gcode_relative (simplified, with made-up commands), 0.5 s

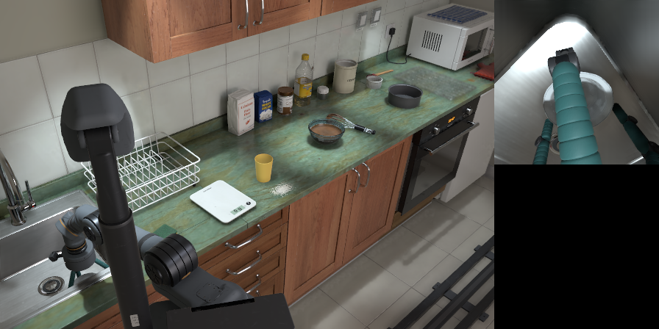R 560 409 750, 0 0 -100, -85 -52 0, 128. Base. Camera -641 75 2041, 81 -16 -56, -19 -98 0

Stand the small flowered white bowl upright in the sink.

G91 G1 X-0.5 Y0.5 Z29.3
